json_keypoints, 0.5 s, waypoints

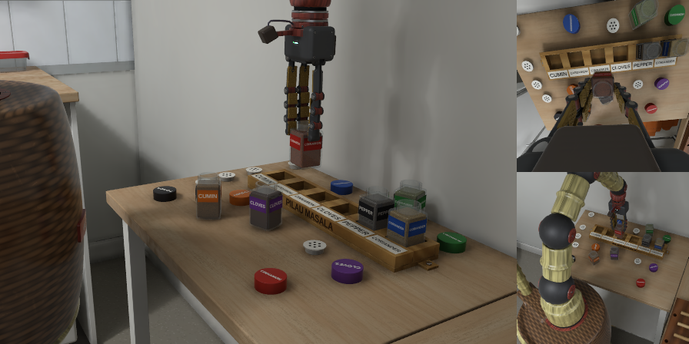R 574 218 178, 0 0 -100, 30 -95 0, 45. Base. Camera 325 -761 416, 16 94 -31, 99 -16 1
{"arm": {"points": [574.9, 218.9, 298.3, 564.7, 249.6, 178.3, 584.0, 187.3, 178.4]}, "base": [0.0, 0.0, 0.000]}

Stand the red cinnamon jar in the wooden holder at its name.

{"arm": {"points": [619.3, 247.2, 240.1, 608.6, 275.7, 120.1, 630.5, 219.4, 120.0]}, "base": [0.4, 0.5, 0.000]}
